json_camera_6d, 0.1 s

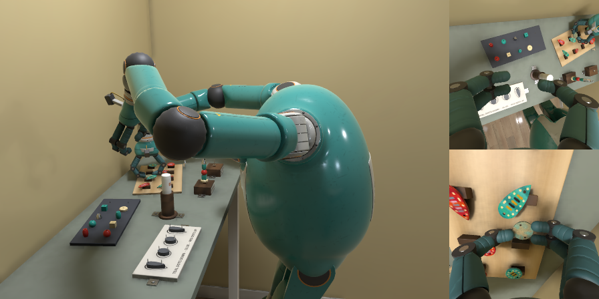R -291 105 1593, 0 96 29, -97 7 -23, 24, tips 0 -24 129, 12 18 130, -12 17 130. L -247 -10 1101, -22 76 62, 42 -50 76, 40, tips 0 29 130, 12 -28 131, -12 -28 131. Base. Camera 577, -1 -95 -30
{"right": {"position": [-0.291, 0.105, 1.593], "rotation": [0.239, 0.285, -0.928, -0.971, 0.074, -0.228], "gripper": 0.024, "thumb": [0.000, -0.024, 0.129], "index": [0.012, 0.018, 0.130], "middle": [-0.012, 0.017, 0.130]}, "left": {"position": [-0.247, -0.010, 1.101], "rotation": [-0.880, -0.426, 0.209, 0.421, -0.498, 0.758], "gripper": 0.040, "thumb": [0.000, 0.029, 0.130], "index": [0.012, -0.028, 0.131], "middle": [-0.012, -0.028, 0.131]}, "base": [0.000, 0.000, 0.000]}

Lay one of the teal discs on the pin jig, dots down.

{"right": {"position": [-0.291, 0.106, 1.593], "rotation": [0.240, 0.285, -0.928, -0.971, 0.074, -0.228], "gripper": 0.009, "thumb": [0.000, -0.020, 0.128], "index": [0.012, 0.015, 0.129], "middle": [-0.012, 0.015, 0.130]}, "left": {"position": [-0.247, -0.010, 1.101], "rotation": [-0.880, -0.426, 0.209, 0.421, -0.498, 0.758], "gripper": 0.040, "thumb": [0.000, 0.029, 0.130], "index": [0.012, -0.028, 0.131], "middle": [-0.012, -0.028, 0.131]}, "base": [0.000, 0.000, 0.000]}
